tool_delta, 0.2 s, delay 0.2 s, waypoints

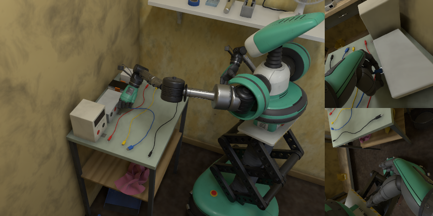R 425 978 1253, 7 24 -97, -62 77 15, 96, tips 15 -12 123, 21 106 124, 4 106 125, -13 107 122, -28 104 102. L -153 1067 1152, -26 96 8, 31 1 95, 0, tips 16 -36 104, 19 -57 107, 7 -45 64, -10 -43 57, -22 -41 52. Base. Camera 1901, 4 68 73, 100 -6 0

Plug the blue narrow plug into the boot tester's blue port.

R500500499500500500500 L506502501499501501500t505480489i505522485m500499499r500500499l500500499 B500500500
